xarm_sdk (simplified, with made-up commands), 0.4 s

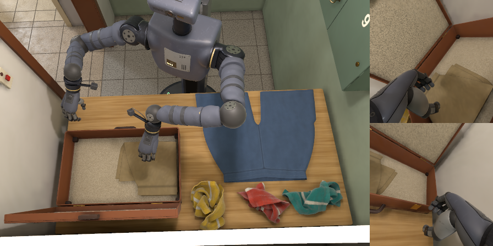R 469 -351 183, 0 0 -100, 100 0 0, 40, tips 15 20 124, 21 74 125, 4 74 125, -12 75 122, -27 77 109. L 519 9 174, 0 0 -100, -100 0 0, 39, tips 15 -20 124, 21 -74 125, 4 -74 125, -12 -75 122, -27 -77 109. Base. Camera 765 308 1402, -32 -14 -94, -36 93 -2
right.set_servo_cartesian([469.1, -350.8, 183.1, 180.0, 0.0, 89.8])
right.set_gripper_position(351)
right.move_thumb(14.5, 19.5, 124.2)
right.move_index(21.0, 74.4, 125.0)
right.move_middle(4.1, 74.1, 124.8)
right.move_ring(-12.4, 75.0, 121.8)
right.move_little(-27.4, 77.3, 109.3)
left.set_servo_cartesian([519.4, 9.4, 173.7, -179.9, 0.1, -90.0])
left.set_gripper_position(347)
left.move_thumb(14.6, -19.8, 124.2)
left.move_index(20.9, -74.0, 125.0)
left.move_middle(4.1, -73.9, 124.8)
left.move_ring(-12.4, -74.9, 121.7)
left.move_little(-27.3, -77.3, 109.3)
base.move(0.0, 0.0, 0.0)

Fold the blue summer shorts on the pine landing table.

right.set_servo_cartesian([470.6, -349.8, 182.9, 180.0, 0.1, 89.8])
right.move_thumb(14.7, 19.2, 124.3)
right.move_index(20.9, 74.6, 125.1)
right.move_middle(4.1, 74.2, 124.9)
right.move_ring(-12.4, 74.5, 121.7)
right.move_little(-27.3, 77.2, 109.3)
left.set_servo_cartesian([520.8, 10.8, 172.6, -180.0, 0.0, -90.0])
left.move_thumb(14.7, -19.5, 124.2)
left.move_index(20.9, -74.2, 125.1)
left.move_middle(4.1, -74.0, 124.9)
left.move_ring(-12.4, -75.3, 121.7)
left.move_little(-27.3, -77.2, 109.3)
base.move(0.0, 0.0, 6.0)
